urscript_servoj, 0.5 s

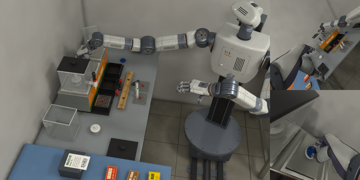R joints 54 60 11 34 12 -69 17, 451 -862 208, 2 1 -100, 35 -94 0, 4, tips 14 32 124, 20 58 125, 7 45 63, -10 43 56, -22 42 51. L joints 84 7 -42 69 97 -82 -30, 569 -82 460, 0 -36 -93, 0 93 -36, 96, tips 15 12 123, 21 -106 124, 4 -106 125, -13 -107 122, -28 -104 102. Torso joints 620. Base. Camera 1542 194 1527, -59 -35 -73, -52 85 1
servoj([0.9352, 1.0445, 0.2005, 0.5887, 0.2011, -1.2030, 0.3025]) # right
rq_move(244) # right
set_thumb([0.014, 0.032, 0.124]) # right
set_index([0.020, 0.058, 0.125]) # right
set_middle([0.007, 0.045, 0.063]) # right
set_ring([-0.010, 0.043, 0.056]) # right
set_little([-0.022, 0.042, 0.051]) # right
servoj([1.4737, 0.1287, -0.7326, 1.1998, 1.6879, -1.4259, -0.5321]) # left
rq_move(0) # left
set_thumb([0.015, 0.012, 0.123]) # left
set_index([0.021, -0.106, 0.124]) # left
set_middle([0.004, -0.106, 0.125]) # left
set_ring([-0.013, -0.107, 0.122]) # left
set_little([-0.028, -0.104, 0.102]) # left
set_torso([0.620])
set_base([0.000, 0.000, 0.0000])

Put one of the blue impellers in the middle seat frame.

servoj([0.8916, 1.0476, 0.2229, 0.6498, 0.2156, -1.2385, 0.3108]) # right
rq_move(231) # right
set_thumb([0.014, 0.028, 0.124]) # right
set_index([0.020, 0.062, 0.125]) # right
set_little([-0.021, 0.041, 0.051]) # right
servoj([1.4765, 0.1264, -0.7326, 1.1942, 1.6884, -1.4269, -0.5337]) # left
